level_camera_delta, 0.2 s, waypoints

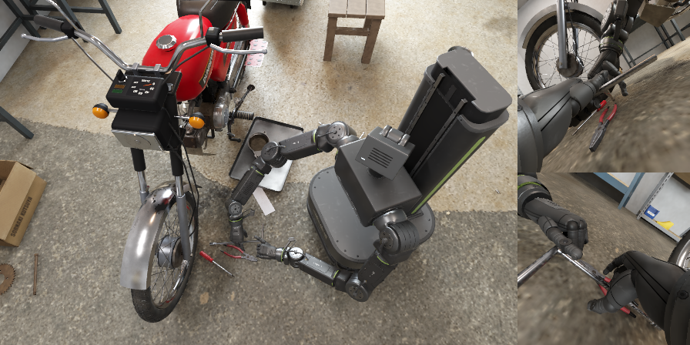R -178 1497 435, 22 97 -12, -15 -9 -98, 37, tips 12 7 105, 13 75 105, 6 37 63, -8 34 55, -18 33 50. L -121 1505 413, -62 73 29, 75 66 -5, 0, tips 53 -81 67, 19 -39 47, 4 -38 45, -10 -36 41, -24 -38 44. Base. Camera 1551, -7 88 47, 100 7 0

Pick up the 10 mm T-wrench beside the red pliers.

R485507501487504519485t500509500i500488500m500500499r500500500l500500500 L500500499500500500500t497498499i500499500m500497499r499498498l500500501 B500500500
